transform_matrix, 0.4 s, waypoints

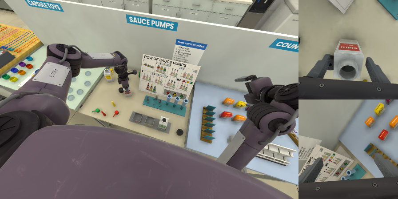R 494 -289 1192, 64 0 -77, -58 -65 -49, 110. L 551 352 878, 0 0 -100, -83 -55 0, 76. Base. Camera 120 22 1581, 47 15 -87, 31 -95 0
right matrix: 0.500 -0.579 0.643 0.494 -0.757 -0.653 0.000 -0.289 0.420 -0.487 -0.766 1.192; gripper: 0.110
left matrix: 0.552 -0.834 -0.001 0.551 -0.834 -0.552 0.001 0.352 -0.002 0.000 -1.000 0.878; gripper: 0.076
base: 0.000 0.000 0.000

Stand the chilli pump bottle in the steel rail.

right matrix: 0.500 -0.580 0.644 0.494 -0.757 -0.653 0.001 -0.289 0.420 -0.488 -0.765 1.192
left matrix: 0.552 -0.834 0.000 0.551 -0.834 -0.552 0.002 0.352 -0.001 -0.002 -1.000 0.878; gripper: 0.047
